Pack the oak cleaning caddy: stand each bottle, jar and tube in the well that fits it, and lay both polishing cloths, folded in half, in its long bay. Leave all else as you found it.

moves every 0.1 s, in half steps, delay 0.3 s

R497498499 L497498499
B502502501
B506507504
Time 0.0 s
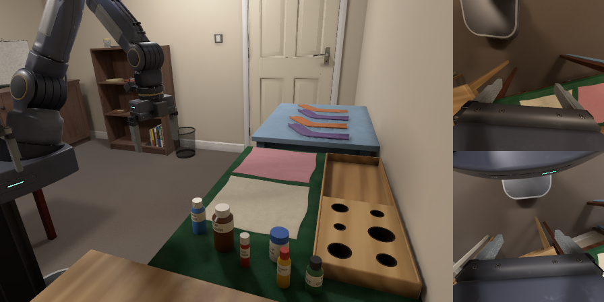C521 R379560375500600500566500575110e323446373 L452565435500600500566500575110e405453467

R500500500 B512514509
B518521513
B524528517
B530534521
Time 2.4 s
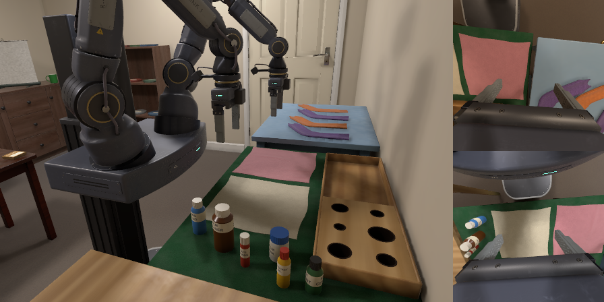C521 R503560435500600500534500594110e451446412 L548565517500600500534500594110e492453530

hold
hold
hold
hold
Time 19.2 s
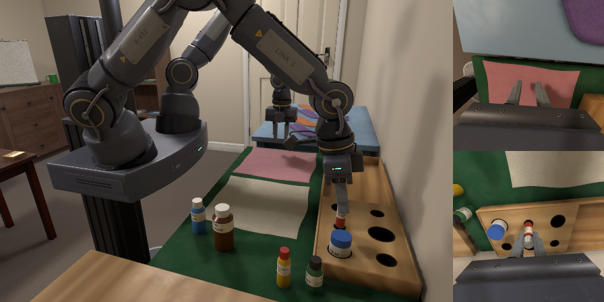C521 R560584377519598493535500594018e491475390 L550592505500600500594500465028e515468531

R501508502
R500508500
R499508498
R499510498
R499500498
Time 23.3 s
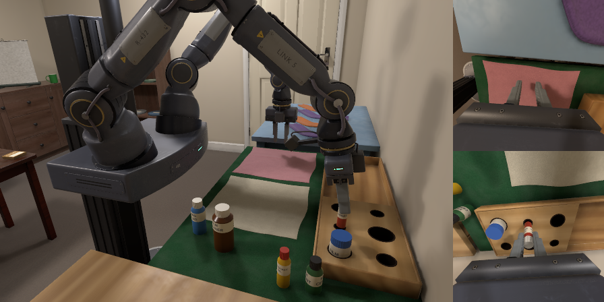C521 R561584377519598493534500594018e491475390 L550592505500600500594500465028e515468531

R497512499
R499498498
hold
hold
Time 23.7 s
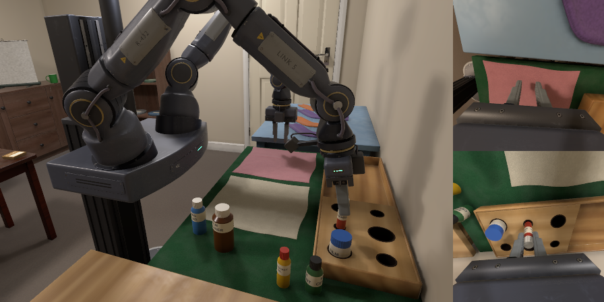C521 R561585377519598493535500594018e492476390 L550592505500600500594500465028e515468531

hold
hold
hold
R497498499
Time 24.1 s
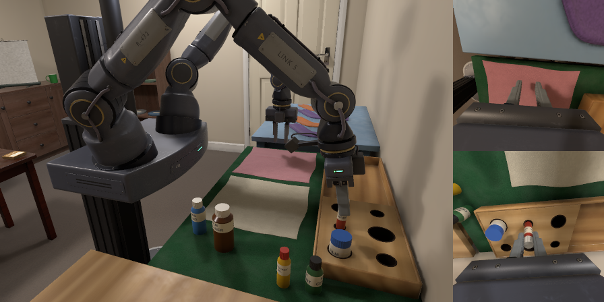C521 R561585377519598493535500594018e491476390 L550592505500600500594500465028e515468531

R497496499
R497494499
hold
R497496499
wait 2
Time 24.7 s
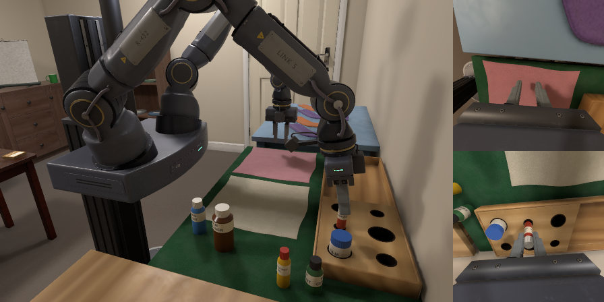C521 R561584376519598493535500594018e491475390 L550592505500600500594500465028e515468531

hold
R498500501
R497500502
R497502502
R496504501
R497508499
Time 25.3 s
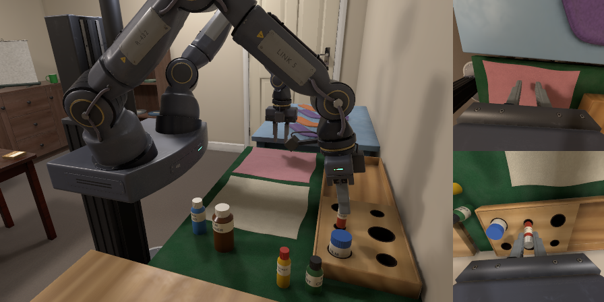C521 R561584377519598493535500594018e491475390 L550592505500600500594500465028e515468531

R497510499
R497510499
R497510499
R499510498
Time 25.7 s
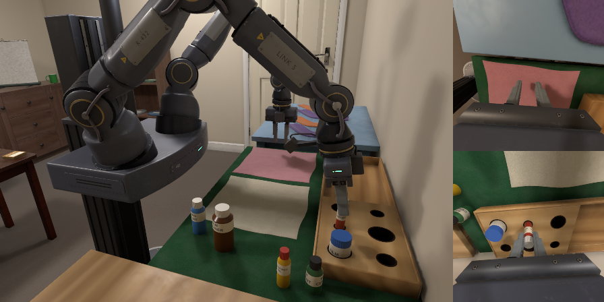C521 R561586377519598493535500594018e492476390 L550592505500600500594500465028e515468531

R500510500
R498510501
R497510499
R496510498
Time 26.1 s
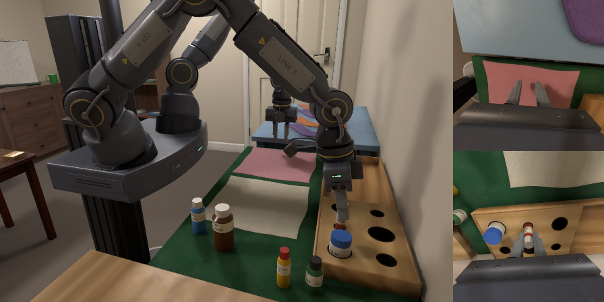C521 R561588377519598493534500594018e493477390 L550592505500600500594500465028e515468531

R497508499
R498510501
R499510498
R499508498
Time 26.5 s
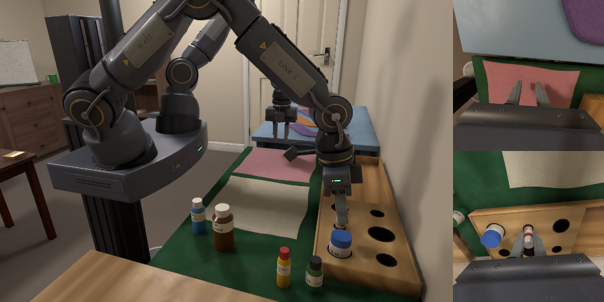C521 R561591377519598493535500594018e494478390 L550592505500600500594500465028e515468531

R499500498
hold
hold
R497500499
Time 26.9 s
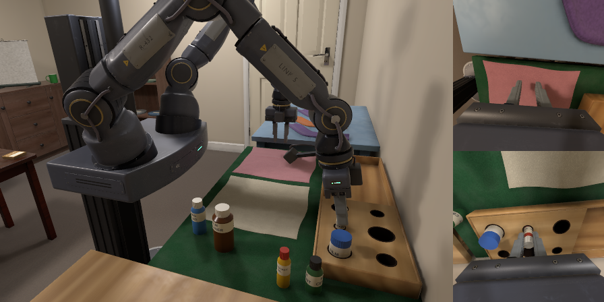C521 R561591377519598493535500594018e494479390 L550592505500600500594500465028e515468531

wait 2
R497498499
R497490499
R497480499
R497472499
R497470499
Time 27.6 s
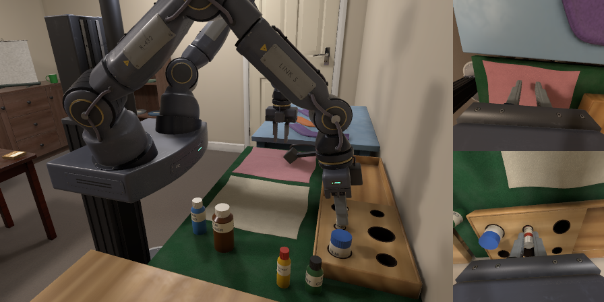C521 R561591377519598493535500594018e494479390 L550592505500600500594500465028e515468531

R499474498
R499478498
R500484500
hold
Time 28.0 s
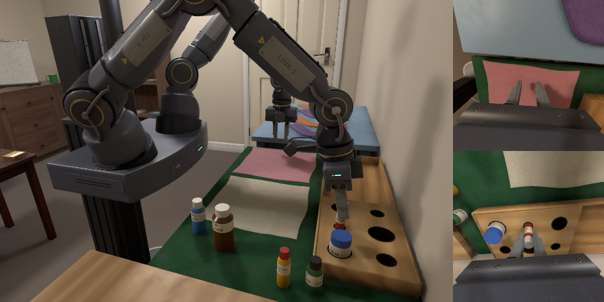C521 R561586377519598493535500594018e491476390 L550592505500600500594500465028e515468531

hold
R497498499
hold
hold
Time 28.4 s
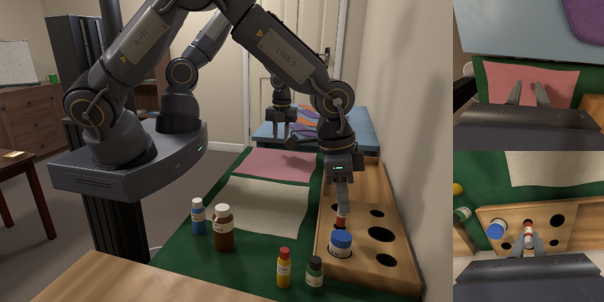C521 R561583377519598493535500594018e491475390 L550592505500600500594500465028e515468531

hold
R497502499
R497504499
R496508501
R497508499
R497510499
R499510498
R497510499
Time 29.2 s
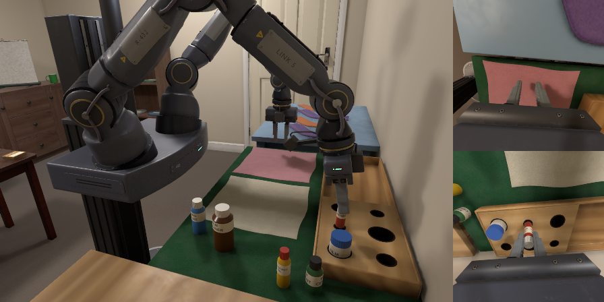C521 R561585377519598493534500594018e491475390 L550592505500600500594500465028e515468531

R497508499
R497510499
R497510499
R499510498
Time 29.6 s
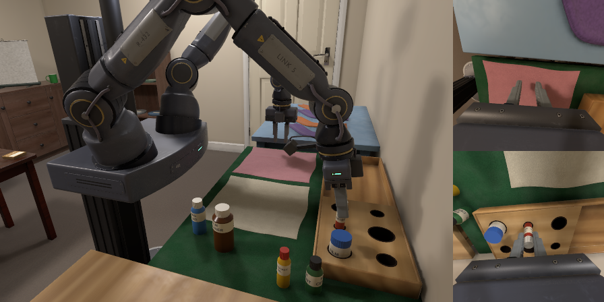C521 R561587377519598493534500594018e492476390 L550592505500600500594500465028e515468531

R499510498
R500510500
R498510501
R497510499
